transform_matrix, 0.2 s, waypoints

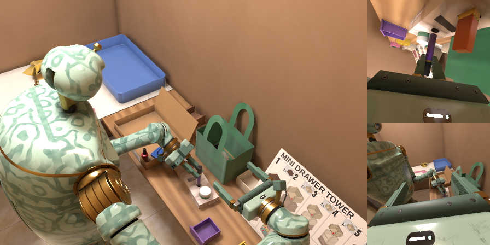R 401 -306 382, -11 99 -7, 99 11 0, 110. L 440 -66 106, 40 -77 -50, 89 46 1, 17. Base. Camera -27 -767 1180, 36 62 -70, 88 -48 2
right matrix: -0.011 0.994 -0.105 0.401 0.067 0.106 0.992 -0.306 0.998 0.004 -0.068 0.382; gripper: 0.110
left matrix: -0.225 0.889 0.399 0.440 0.449 0.458 -0.767 -0.066 -0.865 0.007 -0.503 0.106; gripper: 0.017
base: 0.000 0.000 0.000

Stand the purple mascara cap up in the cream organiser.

left matrix: -0.233 0.888 0.396 0.440 0.448 0.459 -0.767 -0.065 -0.863 -0.001 -0.505 0.104; gripper: 0.010
